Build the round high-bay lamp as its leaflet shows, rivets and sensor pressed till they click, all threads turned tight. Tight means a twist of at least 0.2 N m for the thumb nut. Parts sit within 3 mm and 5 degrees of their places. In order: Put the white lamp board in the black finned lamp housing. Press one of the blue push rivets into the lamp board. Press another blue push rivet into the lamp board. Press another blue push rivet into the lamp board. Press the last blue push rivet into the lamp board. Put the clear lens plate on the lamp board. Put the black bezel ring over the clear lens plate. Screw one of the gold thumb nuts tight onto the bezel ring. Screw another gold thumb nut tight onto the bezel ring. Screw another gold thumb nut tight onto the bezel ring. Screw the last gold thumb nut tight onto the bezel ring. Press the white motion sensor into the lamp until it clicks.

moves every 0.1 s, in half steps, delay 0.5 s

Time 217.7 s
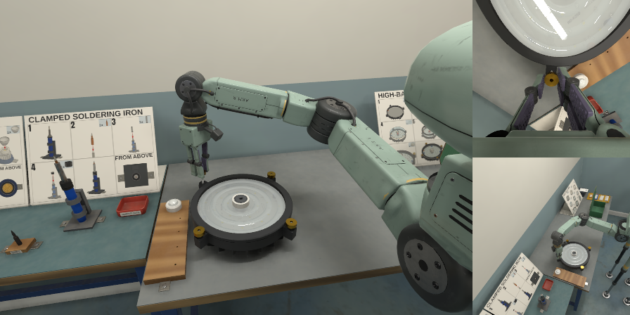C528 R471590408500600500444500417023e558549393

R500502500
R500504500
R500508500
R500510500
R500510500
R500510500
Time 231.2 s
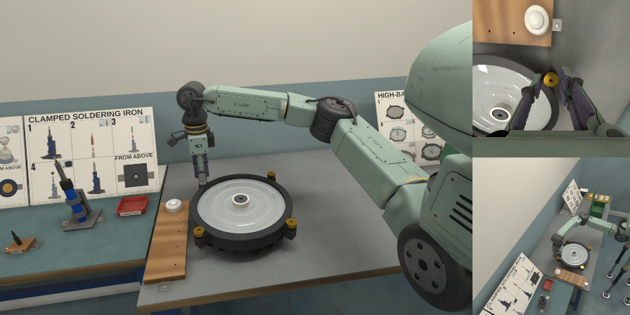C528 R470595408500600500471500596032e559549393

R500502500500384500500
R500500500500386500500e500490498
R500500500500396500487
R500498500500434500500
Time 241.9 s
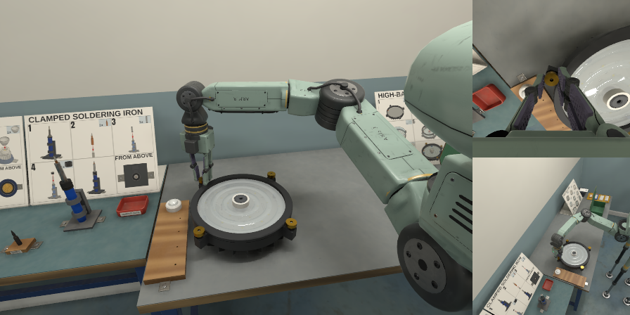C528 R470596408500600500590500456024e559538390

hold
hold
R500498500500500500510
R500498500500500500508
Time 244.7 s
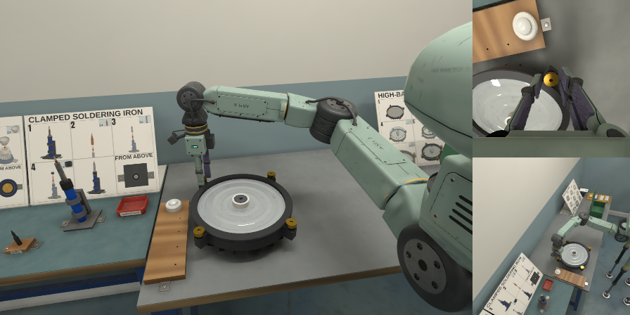C528 R471596408500600500495500600032e559549393

R500502500500380500500e500498500
R500500500500382500500
R500500500500384500500
R500500500500382500500
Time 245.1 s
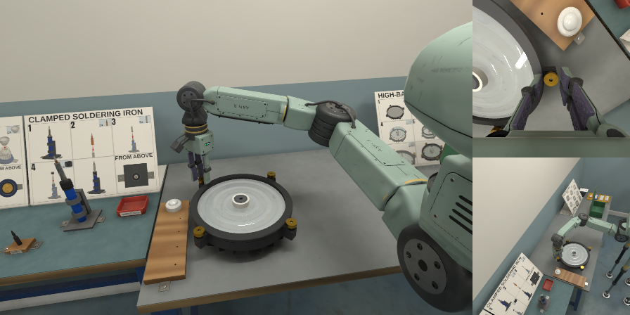C528 R471596408500600500420500560032e558551394

R500500500500390500480
R500500500500432500500
R500500500500476500500
hold
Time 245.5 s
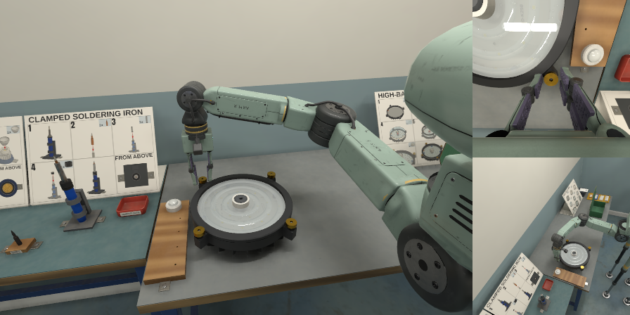C528 R471596408500600500403500475032e558552394

R500500500500500500500
hold
R500500500500508500500
R500500500500548500500
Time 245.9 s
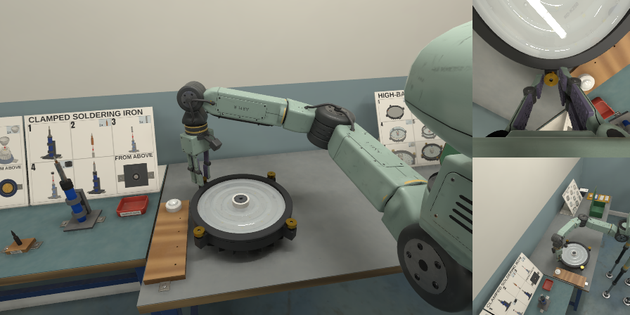C528 R471596408500600500436500423027e558553394

R500500500500592500500
R500500500500612500500
R500500500500612500500
R500500500500614500500
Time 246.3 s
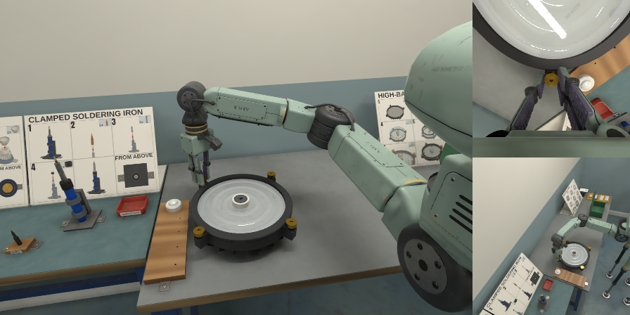C528 R471596408500600500437500422023e558553394

R500500500500616500500
R500500500500614500500
R500500500500616500500
R500500500500614500500
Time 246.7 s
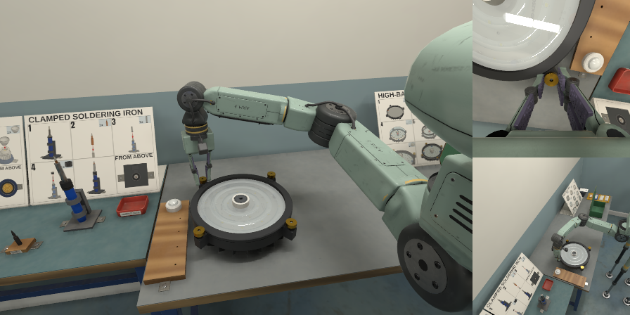C528 R471596408500600500402500479023e558552394

R500500500500616500500
R500500500500618500500
R500500500500616500500
R500500500500616500500
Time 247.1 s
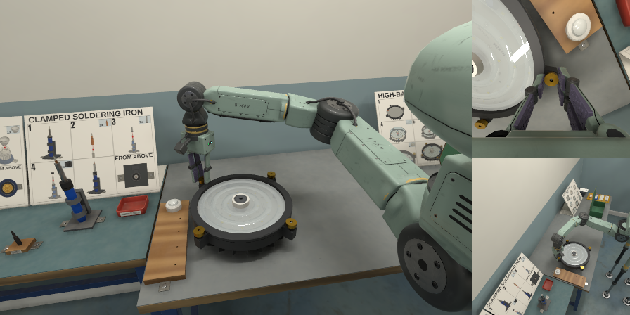C528 R471596408500600500421500561023e559549394

R500498500500614500500
R500498500500616500500
R500498500500614500500
R500498500500614500500
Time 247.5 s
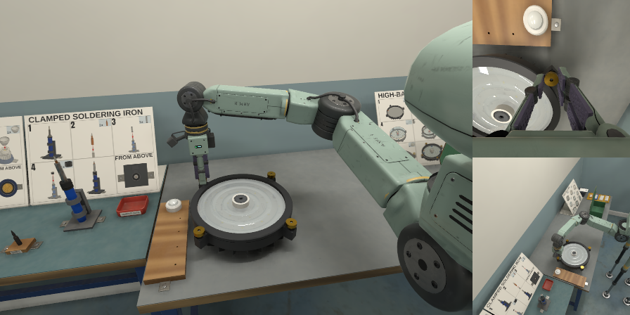C528 R471596408500600500495500600023e559546393

R500498500500614500500
R500498500500596500500
R500498500500572500500
R500498500500540500500
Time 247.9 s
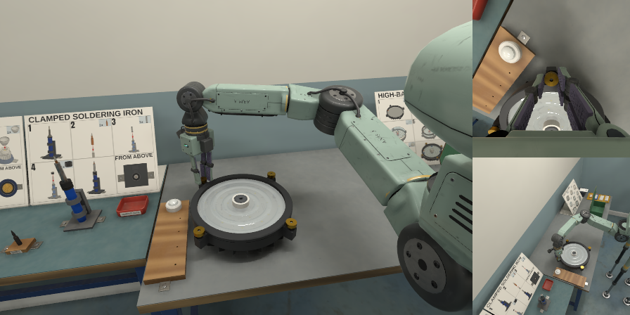C528 R471596408500600500573500568023e559542392

hold
hold
R500498500500548500500e501512504
R500498500500596500500
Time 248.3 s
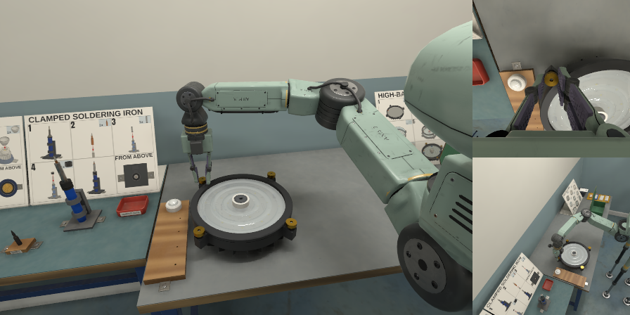C528 R471596408500600500600500499023e559538390

R500498500498612500500e500500500
R499498498500614500500e501508502
R500500500500616500500
R500500498502606500500
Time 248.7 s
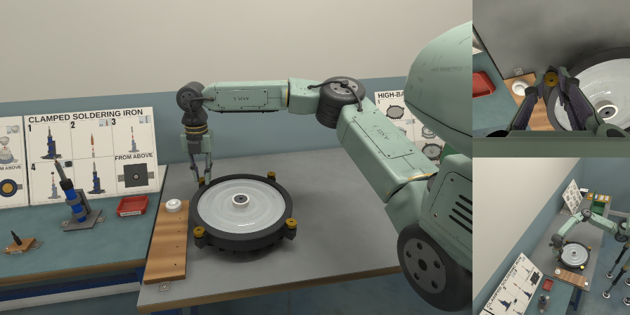C528 R471596408500600500599500483023e559537390

R500500500500566500500
R500500500500522500500
hold
R500500500500502500500
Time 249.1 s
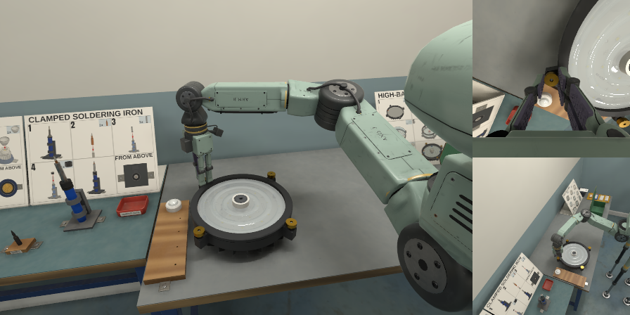C528 R471596408500600500554500416024e559539390

R500500500500502500510
R500500500500502500508
hold
hold
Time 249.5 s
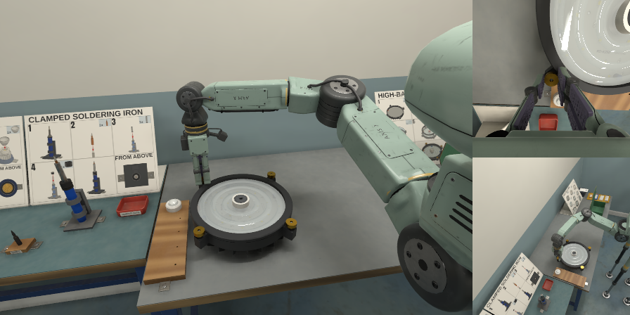C528 R471596408500600500517500401024e559536389

R500500500500498500500
R500500500500484500500
R500500500500466500500
R500500500500438500500
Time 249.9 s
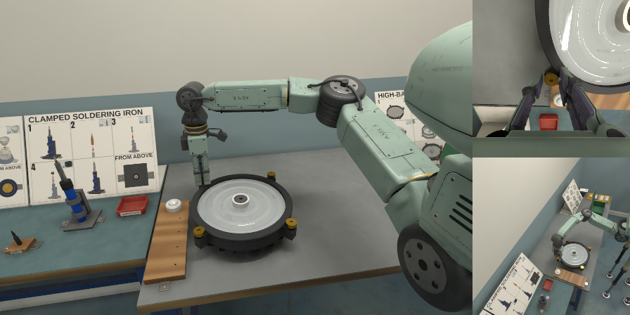C528 R471596408500600500516500401032e559536389

R500500500500414500500
R500500500500404500500
R500500500500402500500
R500502500498402500500
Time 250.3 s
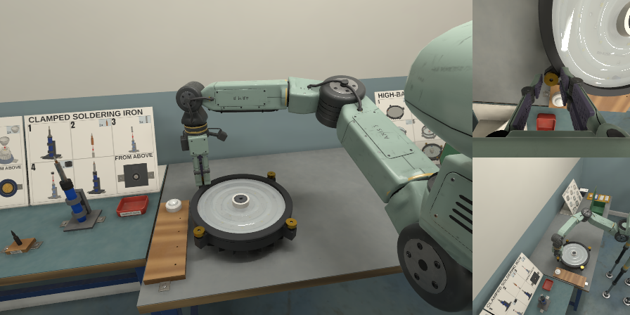C528 R471596408500600500525500403032e559536390

R500502500500408500480
R500500500500442500500
R500500500500480500500
hold
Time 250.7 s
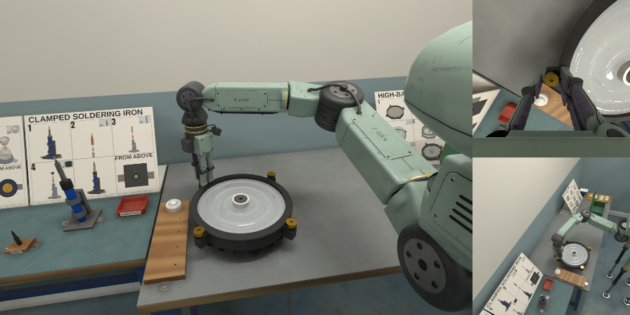C528 R471596408500600500577500437032e559539391

hold
hold
R502500500500508500500
R502500500500548500500
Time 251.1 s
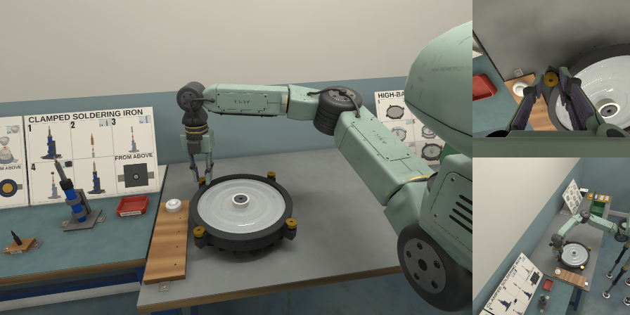C528 R471596408500600500599500485025e559542392

R500500500500590500500
R500500500500610500500e499486496
R500500500500616500500
R502500500500616500500
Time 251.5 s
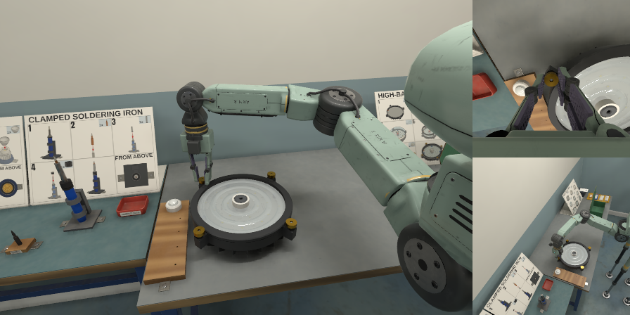C528 R471596408500600500599500485024e559542392

R500500500498608500500
R500500500500566498500
R502498500500526500500
hold
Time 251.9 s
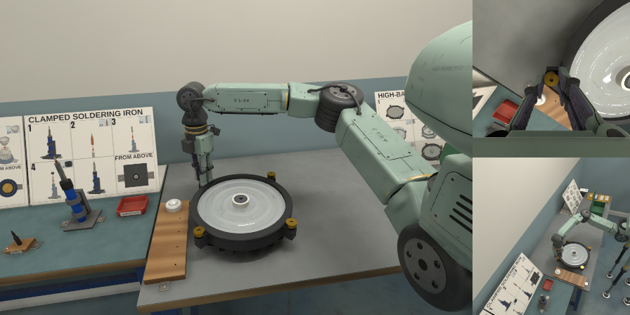C528 R471596408500600500569500428024e559540391

hold
R500498500500500500510
R500498500500500500508
hold
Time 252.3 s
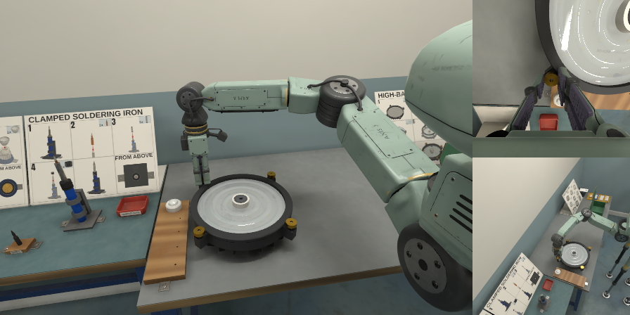C528 R471596408500600500515500401024e559536390

hold
R500502500500498500500
R500500500500486500500
R498500500500468500500
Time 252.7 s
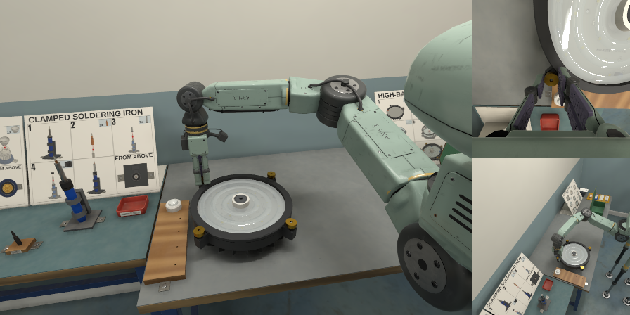C528 R471596408500600500515500401024e559536390

R498500500500444500500
R500502500500422500500
R502500500500414500500
R500500500500420500500
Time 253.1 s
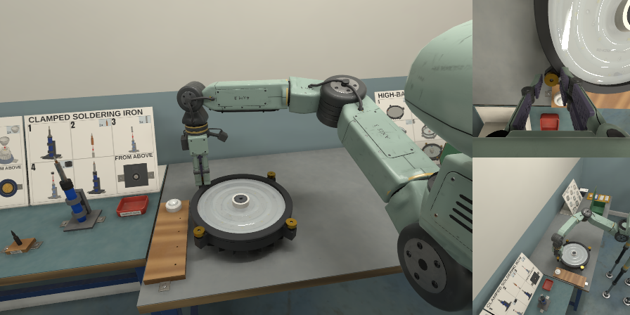C528 R471596408500600500516500401032e559536390

R499500498500450500500
hold
R500500500
R500500500500500500480
